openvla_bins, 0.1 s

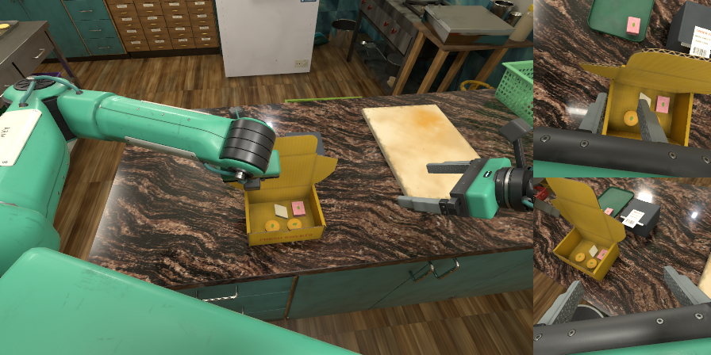R 299 13 500, -53 -2 85, 73 -53 44, 110. L -35 -1 595, -4 21 98, 99 -9 6, 42. Base. Head 17 51. Camera 1571, 0 -63 -78

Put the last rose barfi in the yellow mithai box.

128 128 128 128 128 128 255 113 117 126 128 127 128 98 128 128 128 128 128
